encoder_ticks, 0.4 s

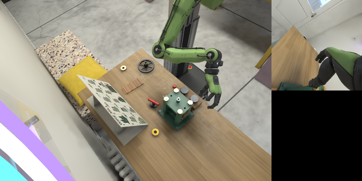R joints 1 45 123 -89 25, 459 -436 215, 0 -50 -86, 94 -30 18, 69, tips 15 4 125, 23 88 125, 6 89 125, -10 40 66. Torso joints 826. Base. Camera 620 -896 1071, -45 23 -86, 62 78 -11
2055,2558,3445,1037,2328,69,15,4,125,23,88,125,6,89,125,-10,40,66,826,0,0,2048

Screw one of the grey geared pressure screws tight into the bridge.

2105,2450,3475,846,2490,70,15,4,125,23,89,125,6,89,125,-10,40,65,826,0,0,2048
